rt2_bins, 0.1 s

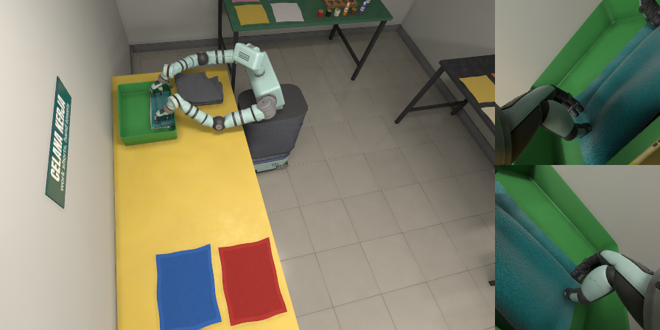R 770 -113 50, 0 0 -100, 100 -4 0, 23, tips 13 22 105, 17 57 105, 3 57 105. L 764 103 49, 1 0 -100, -100 4 -1, 23, tips 13 -22 104, 18 -57 106, 3 -57 105. Base. Camera 671 1302 1532, -20 -46 -87, -96 25 9

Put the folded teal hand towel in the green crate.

0 128 128 127 128 128 128 180 128 128 128 128 128 128 128 128 128 128 128 127 128 128 128 183 128 128 128 128 128 128 128 128 128 128 128 128
